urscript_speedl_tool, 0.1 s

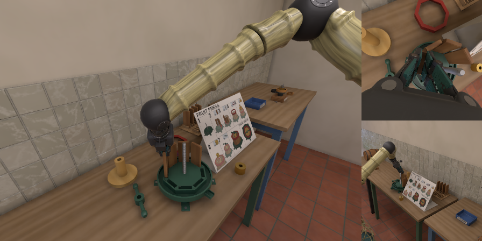R -72 388 520, -1 86 50, 100 0 1, 11. Base. Camera 575, -1 45 89, 100 2 0

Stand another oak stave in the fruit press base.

speedl(in_tool([-0.013, 0.001, 0.018, 0.00, 0.00, 0.00]), a=5)
rq_move(255)
set_base([0.000, 0.000, 0.00])
